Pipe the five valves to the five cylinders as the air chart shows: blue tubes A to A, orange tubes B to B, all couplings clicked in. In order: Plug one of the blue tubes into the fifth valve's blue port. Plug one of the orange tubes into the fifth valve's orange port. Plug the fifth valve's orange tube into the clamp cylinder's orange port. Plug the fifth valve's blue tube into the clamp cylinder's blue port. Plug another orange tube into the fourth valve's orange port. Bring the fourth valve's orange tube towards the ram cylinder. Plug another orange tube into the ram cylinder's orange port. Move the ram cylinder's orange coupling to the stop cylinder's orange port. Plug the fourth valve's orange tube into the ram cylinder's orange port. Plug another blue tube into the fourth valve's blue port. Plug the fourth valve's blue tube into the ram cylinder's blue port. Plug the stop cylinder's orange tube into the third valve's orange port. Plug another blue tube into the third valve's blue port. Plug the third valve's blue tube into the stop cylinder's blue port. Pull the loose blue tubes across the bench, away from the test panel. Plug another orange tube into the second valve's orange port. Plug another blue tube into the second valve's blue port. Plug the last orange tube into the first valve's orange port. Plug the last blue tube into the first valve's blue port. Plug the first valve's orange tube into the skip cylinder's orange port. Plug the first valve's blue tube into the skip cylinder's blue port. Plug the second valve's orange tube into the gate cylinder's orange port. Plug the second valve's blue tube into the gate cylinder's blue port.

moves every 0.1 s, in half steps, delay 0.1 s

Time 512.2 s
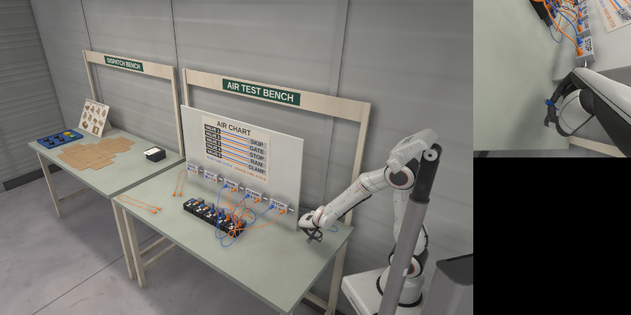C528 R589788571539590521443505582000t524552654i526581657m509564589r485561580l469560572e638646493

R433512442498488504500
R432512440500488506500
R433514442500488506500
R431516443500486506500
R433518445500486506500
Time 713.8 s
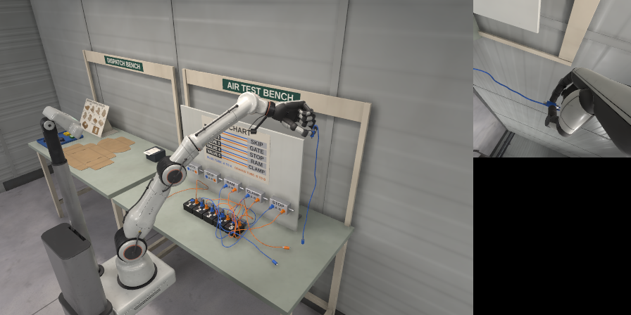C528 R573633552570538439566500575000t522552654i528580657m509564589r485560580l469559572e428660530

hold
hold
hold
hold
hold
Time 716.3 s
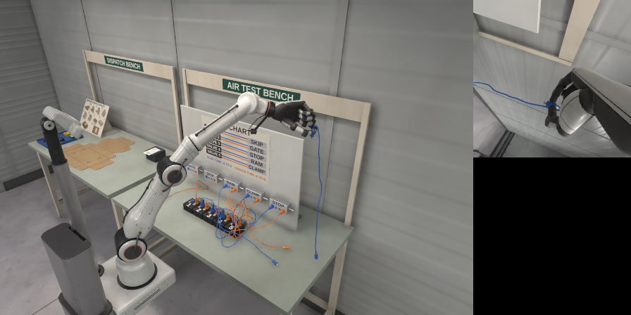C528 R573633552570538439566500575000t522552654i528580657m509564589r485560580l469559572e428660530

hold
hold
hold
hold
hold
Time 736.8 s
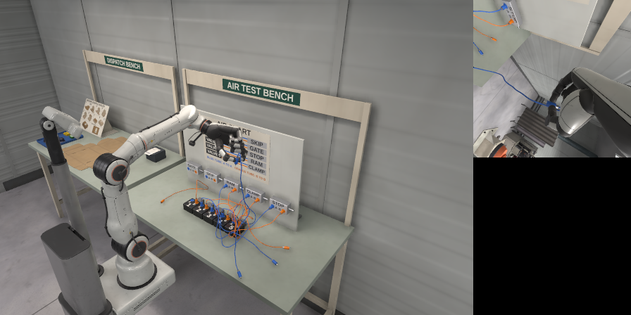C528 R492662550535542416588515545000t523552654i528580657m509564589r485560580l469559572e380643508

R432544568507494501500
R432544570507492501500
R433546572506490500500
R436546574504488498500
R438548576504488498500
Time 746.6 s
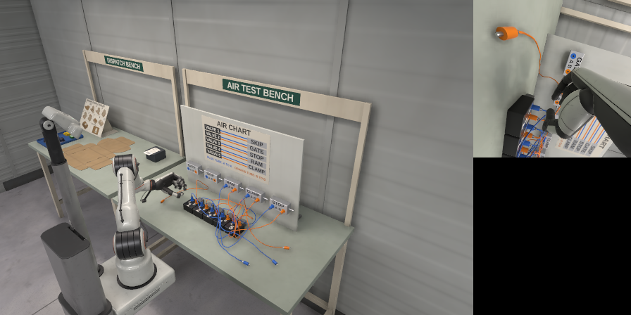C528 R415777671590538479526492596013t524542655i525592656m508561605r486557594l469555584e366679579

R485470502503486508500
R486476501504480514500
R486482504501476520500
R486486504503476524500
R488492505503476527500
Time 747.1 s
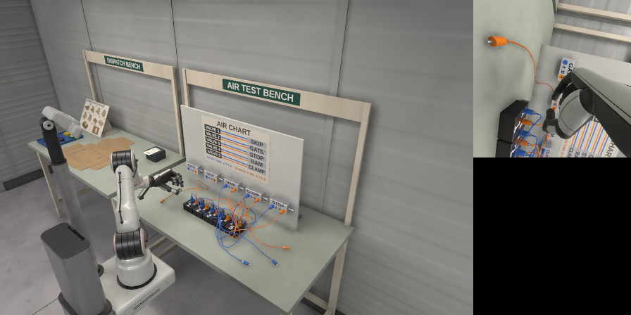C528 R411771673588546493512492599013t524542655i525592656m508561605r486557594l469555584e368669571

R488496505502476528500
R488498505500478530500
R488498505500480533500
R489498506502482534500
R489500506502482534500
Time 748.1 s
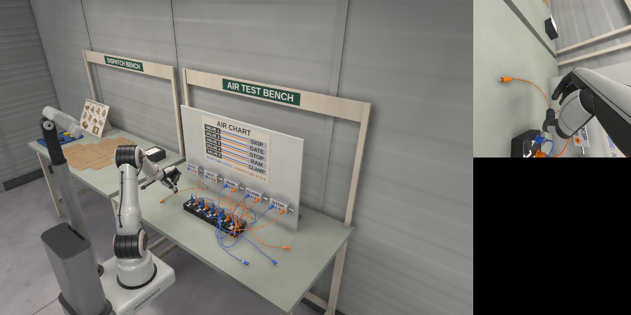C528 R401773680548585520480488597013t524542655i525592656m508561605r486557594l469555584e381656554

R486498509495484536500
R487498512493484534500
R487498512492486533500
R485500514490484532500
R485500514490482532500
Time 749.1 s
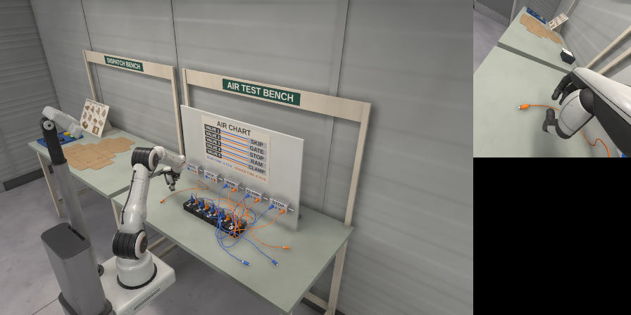C528 R389776686488599507457488590013t524542655i525592656m508561605r486557594l469555584e395665567

R487514512484476521500
R485516511485474516500
R485522511485472514500
R485528511485470508500
R486536509486470506500
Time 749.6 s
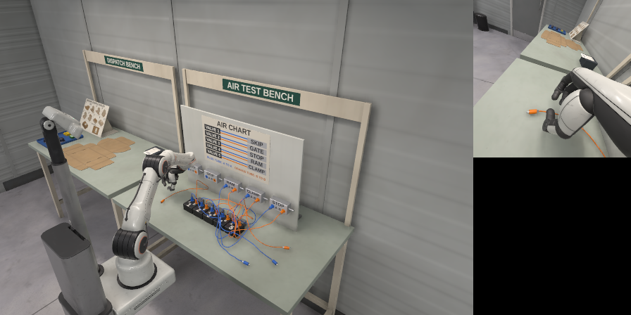C528 R383780688474596488438493578013t524542655i525592656m508561605r486557594l469555584e400683581

R486544506489474503500
R492550503492480500500
R494546500494488500500
R497538500
R499524499499498501500
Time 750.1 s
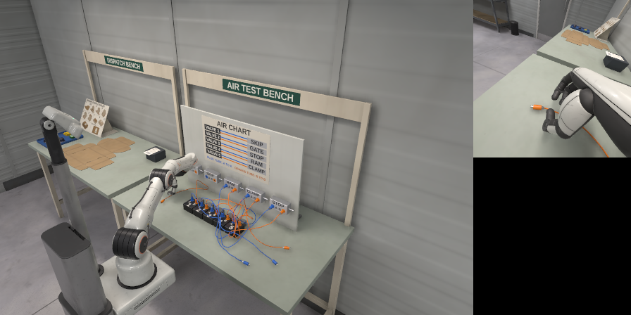C528 R381792690477593472422499563013t524542655i525592656m508561605r486557594l469555584e401708593

R500510497
hold
R500498497
hold
hold
R489500485500502500500
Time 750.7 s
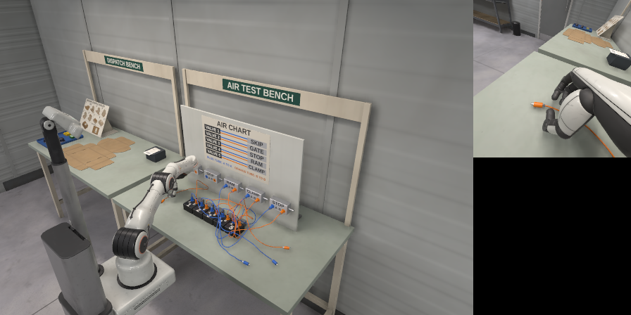C528 R380795690476593472422499562013t524542655i525592656m508561605r486557594l469555584e401712594

R480504471
R476508467501502499500
R479514470
R486520480
R492524488
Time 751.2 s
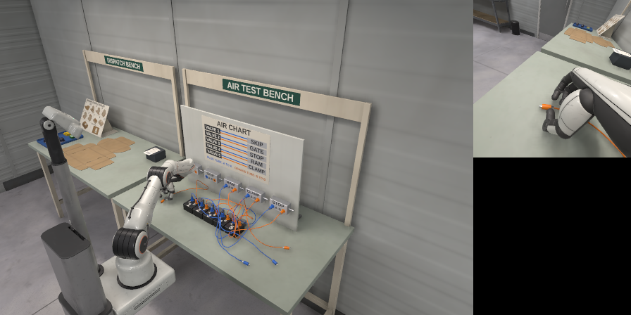C528 R376798684476593472423499564013t524542655i525592656m508561605r486557594l469555584e399702591

R497520495
R501512496
R501506496
R500502497500502500500t500499500
Ri499499500
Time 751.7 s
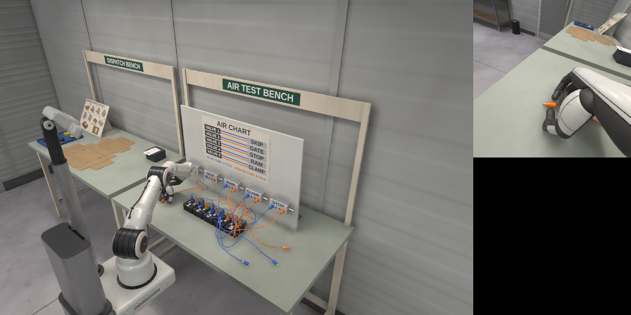C528 R375803683476593472423499563012t524543654i525592656m508561605r486557594l469555584e399703591

hold
hold
Rt500504501i500496501
hold
Ri501495500
R501502496t500503500i501495500
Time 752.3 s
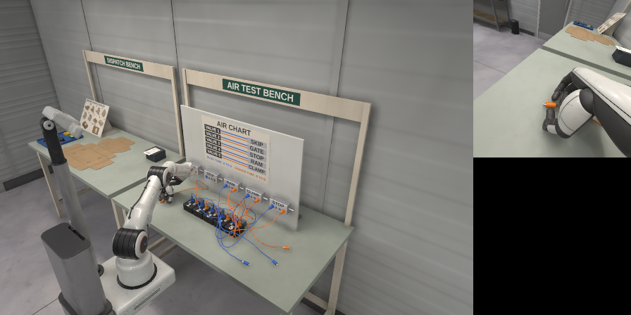C528 R375803683476593472423499564009t525545655i525589657m508561605r486557594l469555584e399702591

Ri501495500
Ri500495500
Rt499503500i500495500
Ri500495500
Rt499503500i500499500
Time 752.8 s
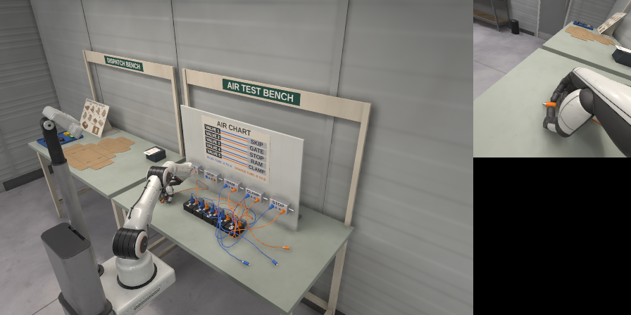C528 R375803683476593472423499564002t525548654i526583657m508561605r486557594l469555584e399703591

Rt500502499i500497498m500501500r500500499
Rt500506497i501493496m500500496r500500496l501501497
Rt501509496i502490495m501500495l501501496
Rm500500495r500500496
Rt501510496i502490496m500500495r500500496l501501496
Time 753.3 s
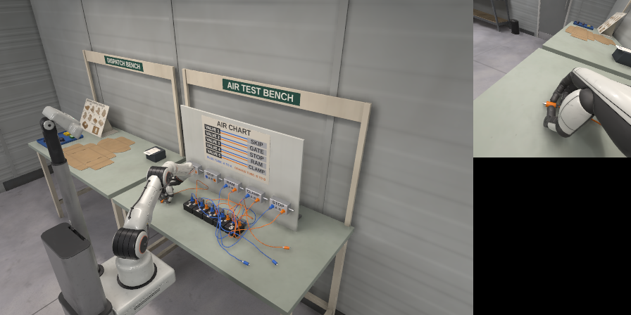C528 R375803683476593472423500564000t525550654i526580656m509561601r486557590l470556581e399703591

Rm500500496r500501496
Rm500500496r500501496l501501497
Rt500511496m500500496r500501496l500501497
Rm500500496r500501496l500501497
Rm500500496r500501496l500501497
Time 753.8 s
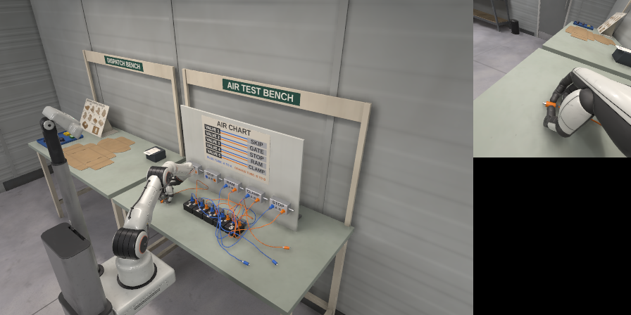C528 R375803683476593472423500564000t525550654i526580656m509561594r486558584l470558576e399703591

hold
Rm500502498r499501497l500501498
hold
hold
R500496497t501516492i502485492r500502500
R500488497t502520490i503482489r500502500
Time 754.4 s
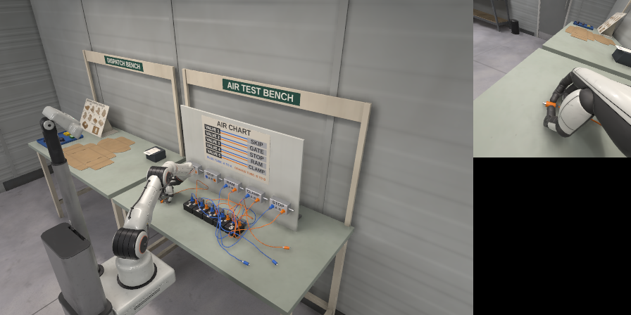C528 R375803683476593472423500564000t525550654i526580656m509563590r485559580l469559573e399703591

R500478497i504482490m500501499r500502499
R500470497t501515493i502486493m500501498r500501498l500501499
R500462497t500510496i500490496m500501497l500501498
R500456497i502491496m500500499l500500499
R500460497
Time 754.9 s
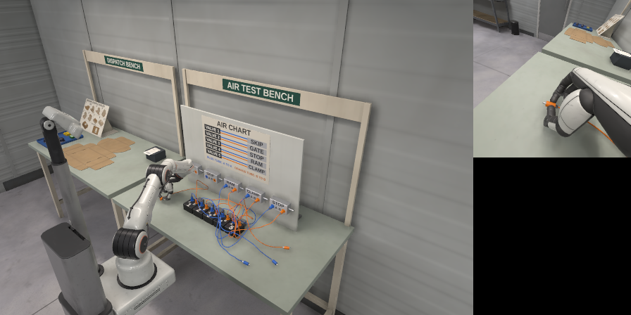C528 R375796683476593472423499564000t525551655i526580657m509565588r486561579l468560571e399699590

R500466497
R500478497
hold
R501496499
hold
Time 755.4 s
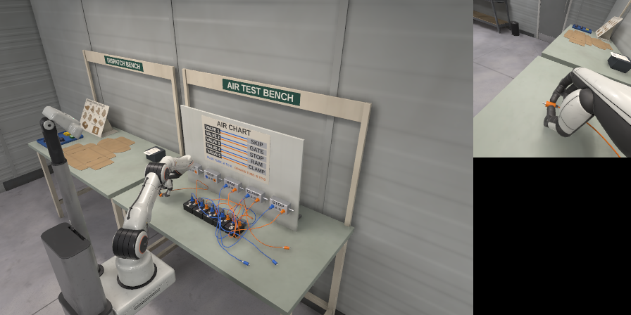C528 R375790683476593472423500564000t525551655i526580657m509564588r486561578l468560571e398696589

hold
hold
R501480496500504500500
R504462496501510501500
R511448494504518504500t501511495i501489495m500500501r499500501l501500501
R515446492503524505500t501510495i501491495
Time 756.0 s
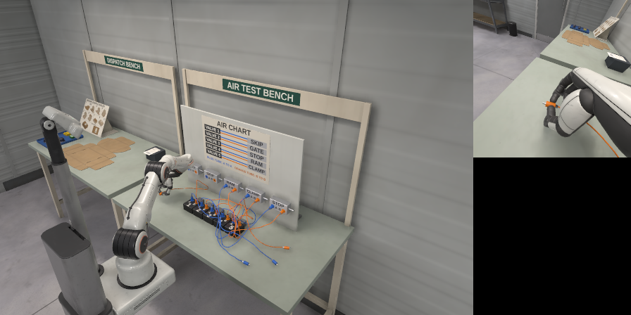C528 R375788683475593473425499566000t525551655i526580657m509564588r486561578l468560571e398693587

R516444491502530507500t501511495i502490495
R518448492503534505500t501513493i502488493
R521450492503536505500t502515492i503486492
R519452490503536505500t502517491i503484491
R521456489502536504500t502519490i504482490
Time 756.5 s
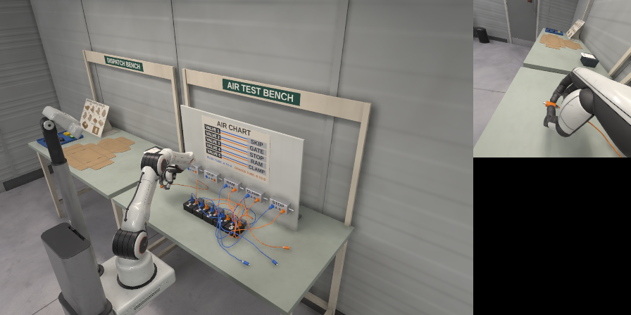C528 R379773682463592485448493585000t525551654i526579656m509564589r485561580l469560572e399675575

R522458490503536503500t502521489i504480488
R522460490503534503500i504481489
R521462489503534503500
R522464487504536501500
R525466487504536501500
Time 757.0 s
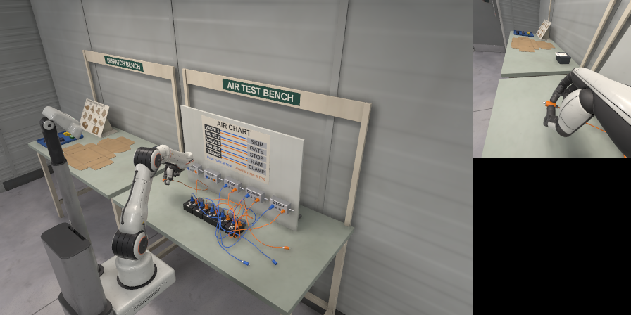C528 R384763681457590499476490597000t526551654i526579656m509564589r485561580l469560572e397662562

R523470489504534501500
R525472490503536500500
R525474487503536500500
R526474486504536498500
R526478489504536498500
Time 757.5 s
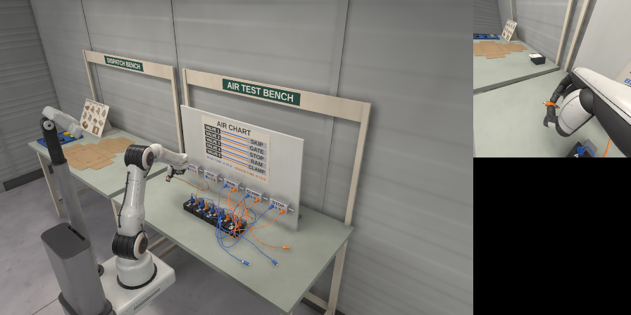C528 R392754679458589519514486598000t526551654i526579656m509564589r485561580l469560572e393653548

R526480489503536500500
R526484489503536500500
R529484488501536499500
R528488487501536499500
R529488488501536499500
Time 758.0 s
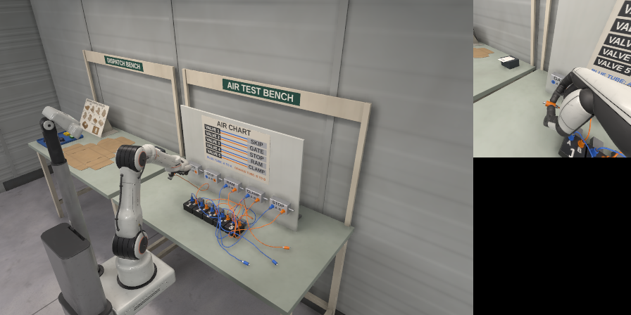C528 R400750677467588535547483586000t526551654i526579656m509564589r485561580l469560572e388648538

R529494488501536499500
R529494488501536499500
R529498488500536500500
R531498490500536500500
R531502490499536499500
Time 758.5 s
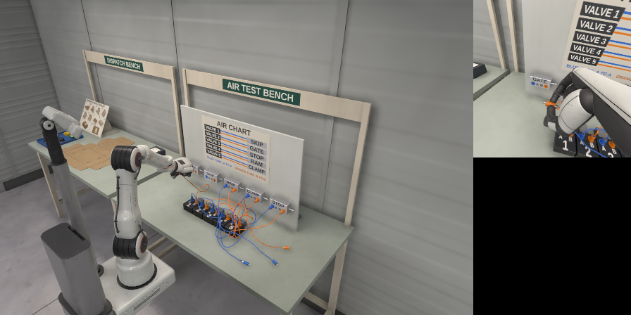C528 R409747675480587545574483565000t526551654i526579656m509564589r485561580l469560572e385647534

R528500490497536500500
R528500490497536500500
R529502491497536500500
R528504493497536500500
R527504494499538501500
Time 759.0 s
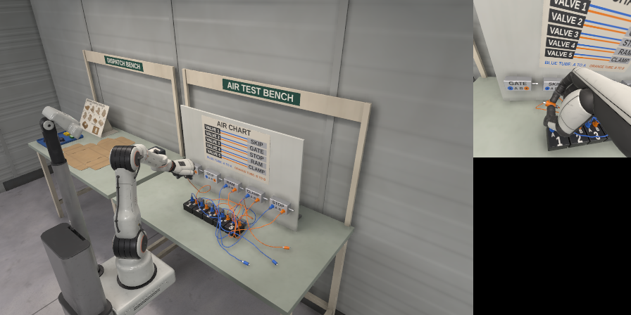C528 R417748672494587548590484540000t526551654i526579656m509564589r485561580l469560572e384647536

R525506493499538501500
R525506493497536503500
R524508494497536503500
R524506494497536503500
R522508496497536503500
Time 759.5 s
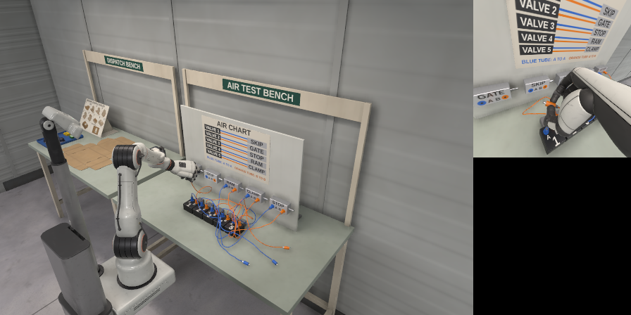C528 R426750670509588546599488503000t526551654i526579656m509564589r485561580l469560572e383650544

R522508496497538503500
R522510496497536503500
R522510496499536504500
R521512497500536506500
R520514496500536506500
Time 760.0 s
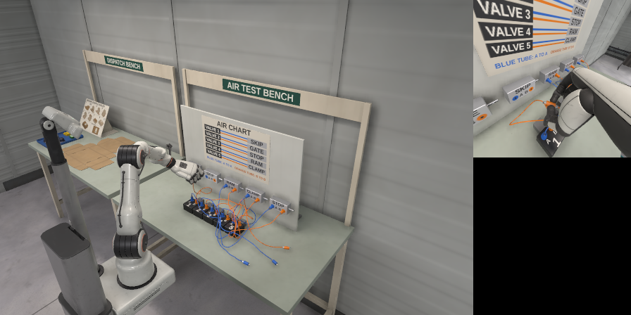C528 R433753668520590539595492469000t526551654i526579656m509564589r485561580l469560572e383656555

R521518497499536507500
R521520497499536507500
R523524499499536507500
R523528502499534507500
R520534505499528507500
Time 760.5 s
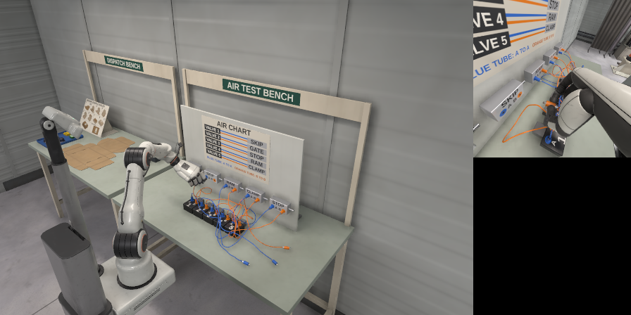C528 R439759667526592531579498439000t526551654i526579656m509564589r485561580l469560572e385666568

R520536505500524506500
R516534506500516503500
R512530505499508501500
R507520504499504501500
R504510501
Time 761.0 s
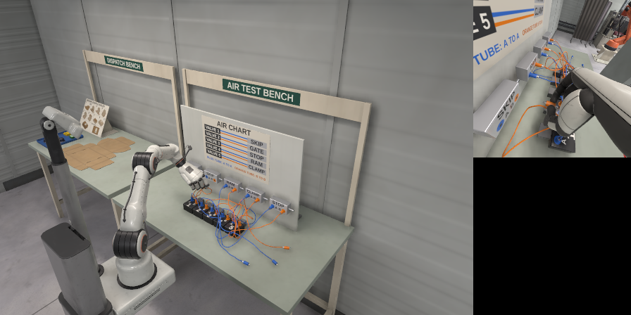C528 R443768669527593524566500425000t526551654i526579656m509564589r485561580l469560572e389677578

R501502499t501517491i503484491m500500499r500501499
Rt501514493i503487493l500500499
Rt500510495i502491496r500501498
Rr500500499
Rt500510495l501500500
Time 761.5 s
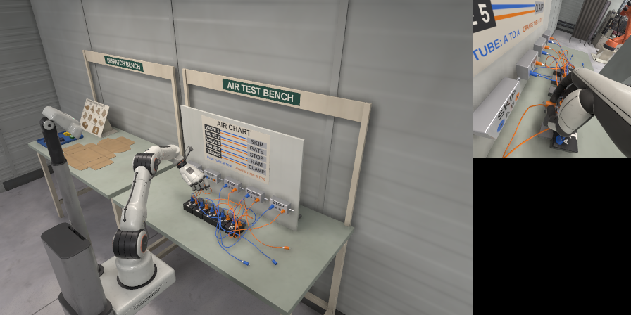C528 R444770669527593524565500424000t526551654i527579657m509564588r485562579l468560571e389678579

R501498499m500500501l501500501
R509498508499498501500
R520498520497496503500
R532498534497496506500
R539498540497496506500t500511495i501490495
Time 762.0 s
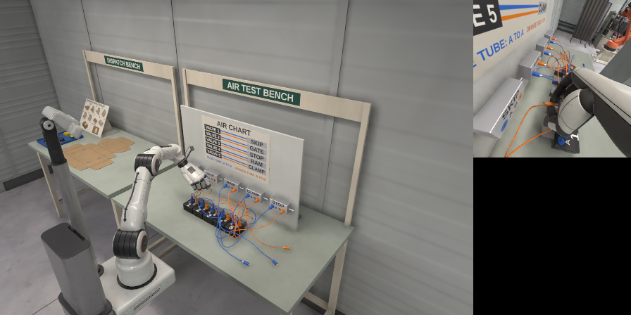C528 R445770671526594523566500425000t525551654i526579657m509564589r485562579l468560572e390680581

R535498536t501513494i502488494
R527496530499498501500t501515492i502486492
R520496520t501517491i503484491
R513498512t502519490i504482490
R509498508t502521489i504481489
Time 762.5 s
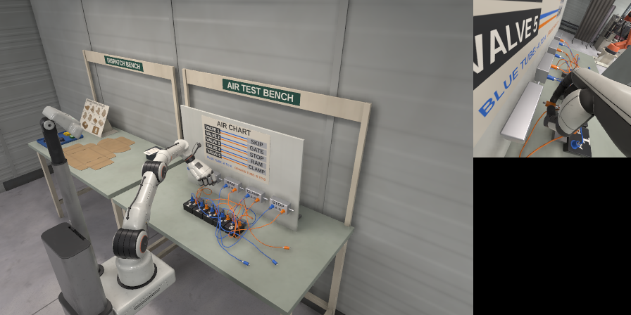C528 R453770681522595520568500426000t525551654i526579657m509564589r485562579l468560572e395694588

R507498507t501517491i503484491m500500499l501500500
R507496504t501513494i503488494m500501498r500501499l500500499
R507496504t501509496i502491496
R506498505t501512494i502489494m501500500l501500500
R507498507t501514493i502487493m500499501r500499500
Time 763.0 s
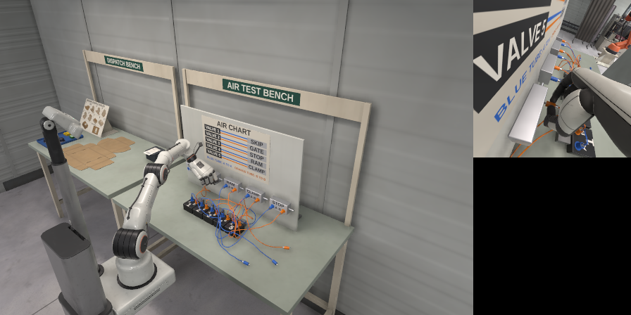C528 R455770683522595521568500426000t525551654i527579657m509565587r486562578l468560571e396698590

Rt502516492i503485491r500499501l501500501
Rt503517491i504483490
R503498500501498499500t503519490i503481489m500500501
Rt504520489i500480488
hold
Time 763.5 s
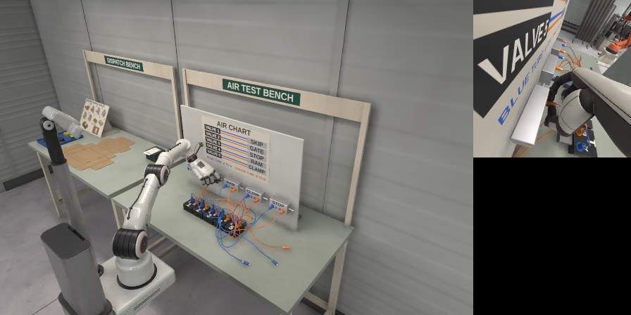C528 R457770683523595521568500426000t523552654i536579657m509564588r486561579l468560572e396698590

Rt507520489
Rt507516492i502485491m500500499
Rt506512494i501489494m500501498r499501498l500501499
Rt506509496i500491496l500500499
R501498499m499500500r500500499l501500500
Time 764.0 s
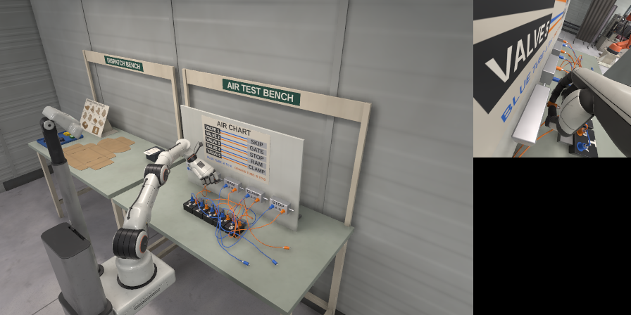C528 R456770684523595522568500427000t522552654i528579657m509564588r486562579l468560572e396698590

Rt506512495i502490495m500499501r500500501
Rt505514493i502488493
Rt505516492i503486492r500500501
Rt506519491i504484491m500500501
R504498498t506521489i504482489
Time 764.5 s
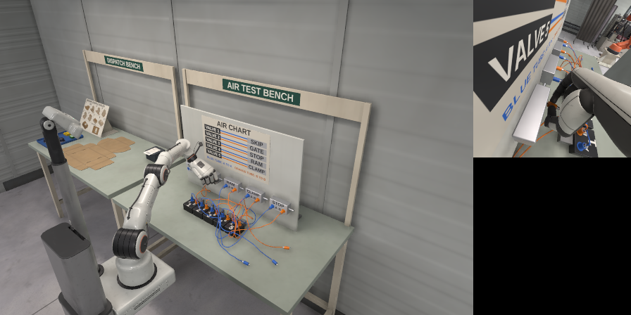C528 R456770684523595522568500427000t523551654i527579656m509564588r486562579l468560572e396698590

R507498504t506520490i501480488
R506496511i497479486
R509498508t507520489i503481488
R512498508
R513498509t504519490i504480488
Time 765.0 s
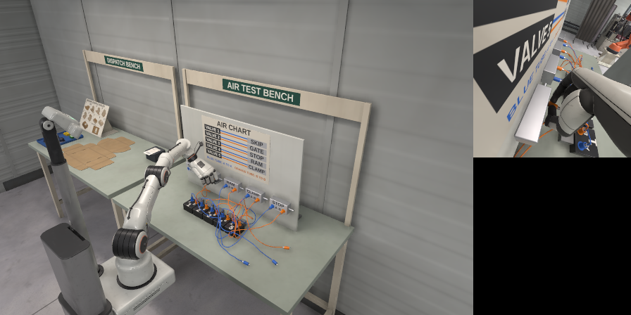C528 R456770685522595522568501427000t523552654i526579656m509564589r486562579l469560572e397701591

R512498511
R512500511
hold
hold
hold
R504500504t504512494i502486492
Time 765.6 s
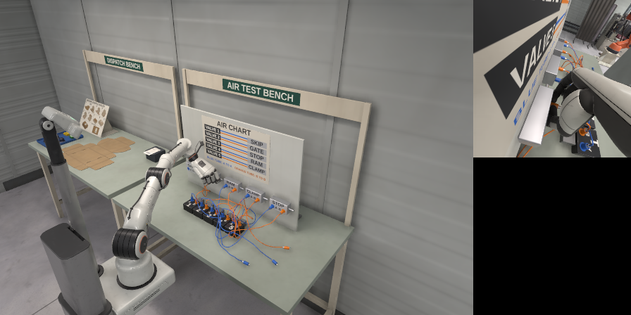C528 R458770686523595522568501426000t521553653i527580657m509564589r486562579l469560572e397704592

R504500501499500501500t501503499i500496499
R503498500t500499500i500501500
Rt500498500
R501500499t500497500i500501500
Rt500497500i500501500
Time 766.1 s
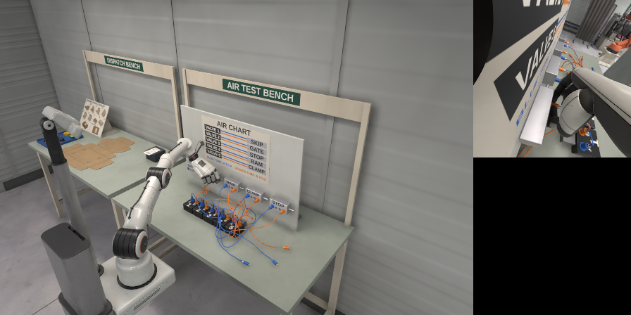C528 R458770687522595522568501426000t521552653i526582657m509564589r486562579l469560572e397704592

R503494497t501493501i499507500m500499504r500499502l500499502
R501486496t502492501i498511500m500499508r500497508l501497507
R501474496t503493502i498511500m500499508r500498506l501498505
R500462494t504495501i499505499m500500509r500497509l501498507
R495452490500500500500i500499500m500499508r500498507l500500504
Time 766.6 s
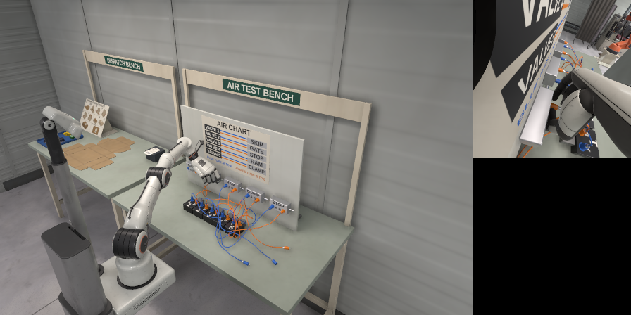C528 R458767686522595521568501427013t521543654i524593657m509563596r486559585l469557577e397704592

R489446485t504498500m500499507l500500504
R483452477t503500500r500500503l501500502
R479462470t501501500i500499500r500500502l501500502
R480472471t499502500
R485480478l500499502
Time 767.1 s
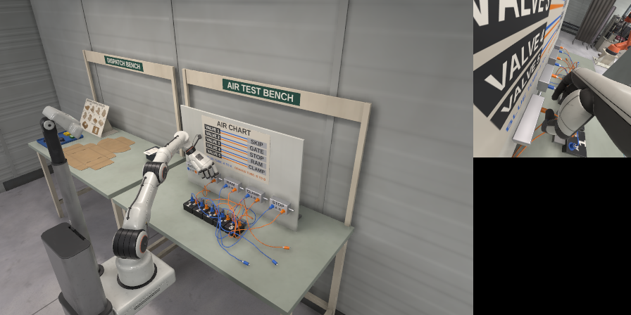C528 R454756683522595522568501427015t526541655i524592657m509562605r486557593l469557582e395693588

R492490488
hold
Rl501500501
hold
R500496494
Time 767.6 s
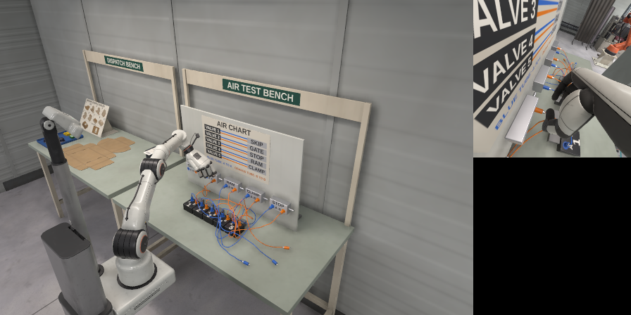C528 R452754680522595521568501427013t524542655i524592657m509562605r486557594l469556584e394688586

R492482488
R483468477
R465462458
R450468442
R439472427
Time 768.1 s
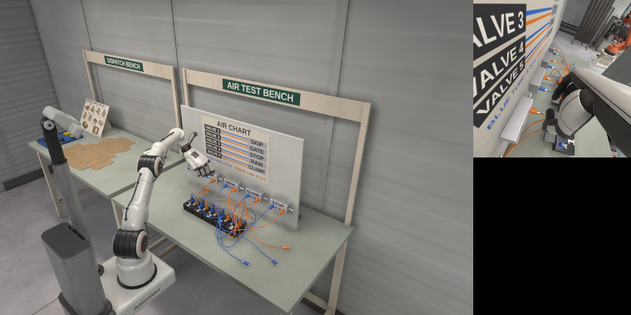C528 R448749676522595522568501427013t525542655i524592657m509562605r486557594l470556585e392680581

R435480420
R432486417
R432490420
R439492427
R450496439
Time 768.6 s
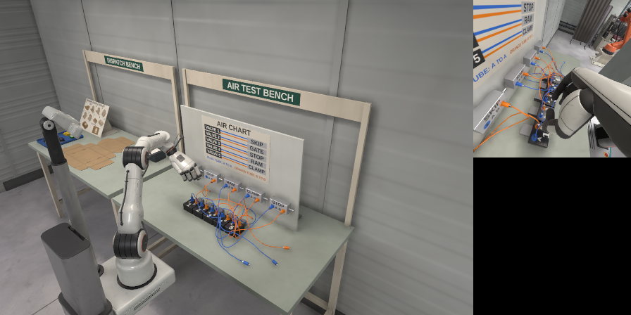C528 R431744656523595523568501427013t524542655i524592657m509562605r486557594l470556585e384660562

R467498459
R483500477
R494500489
hold
hold
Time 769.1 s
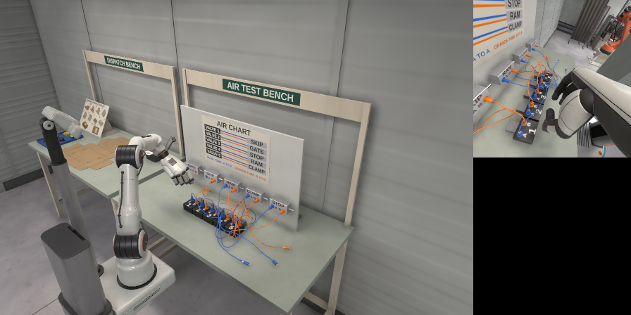C528 R423744646523595522568501427013t524542655i524592657m509562605r486557594l470556585e381655554

hold
B501502500
B505509500
B512520500
B518530500
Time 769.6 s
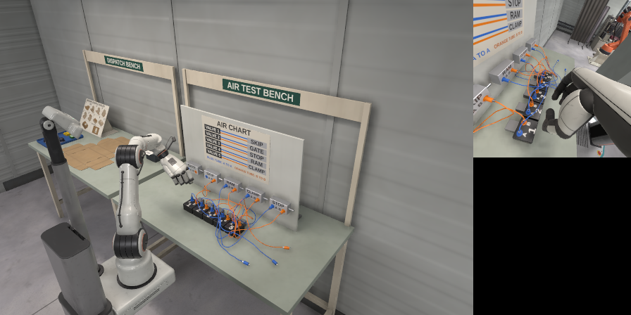C528 R422743647522595522568501427013t524542655i524592657m509562605r486557594l470556585e381656556

B523538500
B527545500
B530552499
B532555499
B533556500
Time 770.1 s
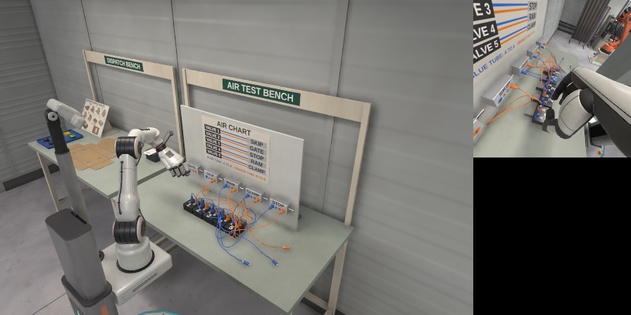C528 R414744672522595521568501427013t524542655i524592657m509562605r486557594l470556585e373656580

B533556500
B531552500
B529549500
B525542500
B520535499
